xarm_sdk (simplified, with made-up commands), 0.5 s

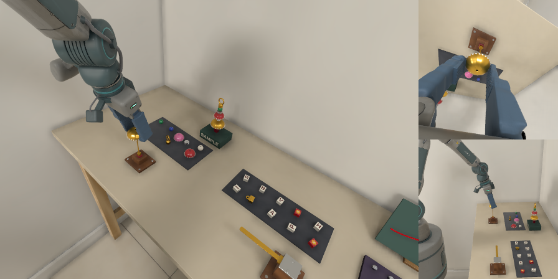R 497 190 123, 30 8 -95, 4 100 9, 45. Camera 192 -191 503, 67 32 -66, 51 -86 10
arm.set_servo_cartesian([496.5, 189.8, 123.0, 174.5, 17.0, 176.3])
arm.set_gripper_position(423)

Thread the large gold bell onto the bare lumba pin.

arm.set_servo_cartesian([496.3, 189.6, 88.0, 174.6, 16.9, 176.3])
arm.set_gripper_position(378)
